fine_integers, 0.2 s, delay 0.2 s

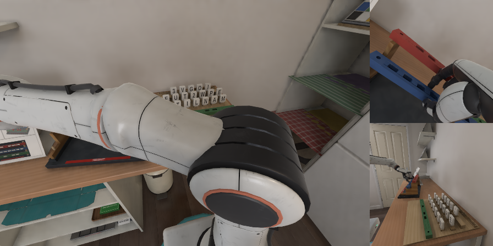R 492 377 124, 17 -10 -98, 97 -18 19, 4, tips 30 67 173, 33 123 179, 9 62 105, -14 57 94, -30 56 85. Base. Camera 22 138 498, 73 -18 -66, -23 -97 0
49162,37682,12393,22765,18827,1029,407,2997,6699,17260,3298,12289,17914,907,6183,10545,-1391,5671,9397,-3001,5583,8488,0,0,0

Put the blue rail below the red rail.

49206,37643,12370,22771,18820,1014,2,2981,7566,16878,3400,12558,18023,905,6184,10553,-1403,5731,9370,-2965,5586,8505,0,0,-1
